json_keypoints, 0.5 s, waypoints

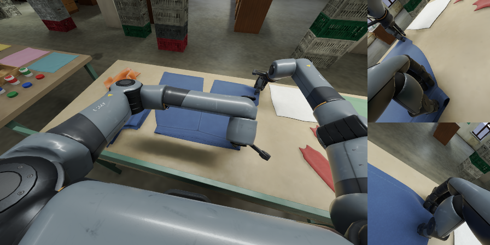R 772 -318 818, 0 0 -100, 97 -25 0, 31, tips 16 18 124, 25 66 125, 6 65 125, -14 65 121. L 402 -179 818, 1 0 -100, -87 49 -1, 28, tips 16 -21 124, 25 -65 125, 6 -65 125, -14 -64 121. Base. Head 10 55. Camera 119 13 1305, 57 10 -82, 17 -99 0
{"right": {"points": [772.4, -318.6, 937.7, 747.4, -311.7, 817.7, 797.2, -324.4, 817.6], "thumb": [16.3, 17.6, 123.9], "index": [25.3, 66.5, 124.6], "middle": [5.6, 64.5, 124.8], "ring": [-14.1, 64.6, 121.2]}, "left": {"points": [401.5, -178.8, 938.3, 381.6, -167.1, 818.2, 423.2, -190.5, 818.5], "thumb": [15.9, -21.0, 123.8], "index": [25.1, -65.0, 125.3], "middle": [5.6, -65.5, 124.9], "ring": [-14.1, -64.5, 121.1]}, "base": [0.0, 0.0, 0.000], "head": [0.173, 0.959]}

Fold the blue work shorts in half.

{"right": {"points": [774.0, -321.0, 931.5, 757.4, -316.4, 811.6, 789.0, -324.5, 811.4], "thumb": [16.8, 27.8, 123.6], "index": [24.9, 57.5, 124.5], "middle": [5.6, 54.0, 124.8], "ring": [-12.6, 52.9, 121.3]}, "left": {"points": [403.5, -179.8, 936.0, 393.3, -173.4, 815.9, 415.5, -185.6, 816.0], "thumb": [16.8, -32.1, 124.0], "index": [23.6, -50.7, 124.9], "middle": [5.6, -54.0, 125.0], "ring": [-13.7, -54.9, 121.2]}, "base": [0.2, 0.0, 0.000], "head": [0.165, 0.958]}
